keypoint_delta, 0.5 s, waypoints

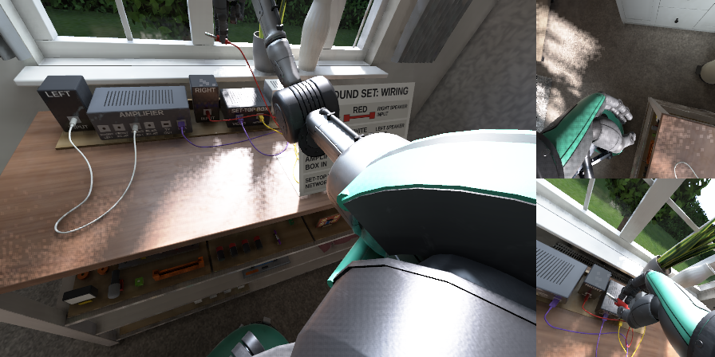R -98 166 645, -2 100 0, -18 0 98, 10, tips 15 36 124, 24 60 125, 7 61 125, -10 42 59, -21 41 53. L -499 277 -34, 18 75 64, 30 -66 69, 22, tips 15 -28 125, 24 -65 126, 6 -65 126, -10 -40 66, -21 -39 59. Base. Head -46 40. Camera 487, 9 73 68, 99 -13 0

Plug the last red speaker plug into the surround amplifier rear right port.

R501500501497501508501501490t501504499i500497499m500499500r500500500l500500500 L500500501502497502499503496t500501500i500500500m500500500r500500500l500500500 B575599459
